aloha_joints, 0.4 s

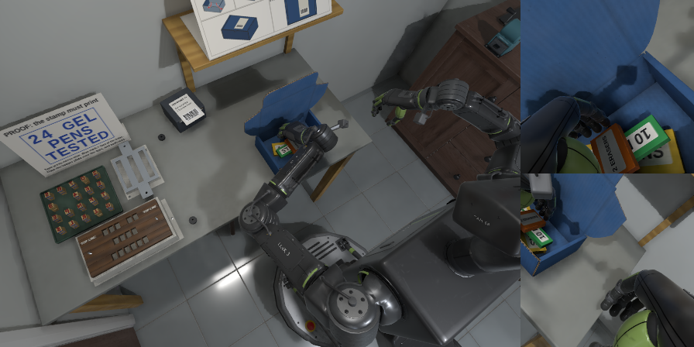R joints 36 72 -20 130 69 -81 31, 410 -291 898, 0 0 -100, 97 25 0, 40, tips 15 19 125, 21 74 126, 4 74 126, -12 75 122, -28 77 110. L joints 61 9 -69 92 26 -93 68, 522 -35 785, 0 0 -100, -100 0 0, 75, tips 15 -2 125, 21 -91 126, 4 -92 125, -13 -92 121, -28 -93 108. Torso joints 300. Base. Camera 179 386 1668, 31 -26 -91, -53 -85 6
[1.068, 0.159, -1.197, 1.613, 0.452, -1.620, 1.186, 0.78, 0.015, -0.002, 0.125, 0.021, -0.091, 0.126, 0.004, -0.092, 0.125, -0.013, -0.092, 0.121, -0.028, -0.093, 0.108, 0.624, 1.252, -0.347, 2.267, 1.209, -1.422, 0.548, 0.42, 0.015, 0.019, 0.125, 0.021, 0.074, 0.126, 0.004, 0.074, 0.126, -0.012, 0.075, 0.122, -0.028, 0.077, 0.110, 0.300, 0.000, 0.000, 0.000]

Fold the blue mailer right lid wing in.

[1.147, 0.210, -1.140, 1.726, 0.535, -1.726, 1.178, 0.78, 0.015, -0.002, 0.125, 0.021, -0.091, 0.126, 0.004, -0.091, 0.125, -0.013, -0.092, 0.121, -0.028, -0.093, 0.108, 0.626, 1.251, -0.348, 2.269, 1.209, -1.424, 0.549, 0.42, 0.015, 0.019, 0.124, 0.021, 0.074, 0.126, 0.004, 0.075, 0.126, -0.012, 0.075, 0.122, -0.028, 0.077, 0.110, 0.300, 0.000, 0.000, 0.000]
